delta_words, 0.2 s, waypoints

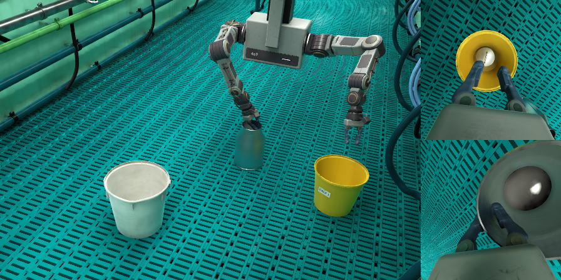R 287 1085 1868, 49 87 -3, -66 35 -66, 4. L 640 929 1512, -1 91 -41, -100 0 2, 25. Base. Camera 1286, 3 53 85, 100 -5 0

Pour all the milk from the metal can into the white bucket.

R left 7 up 25 near 7 tipaway 2 tipright 3 close 4 L left 1 near 1 B500500500
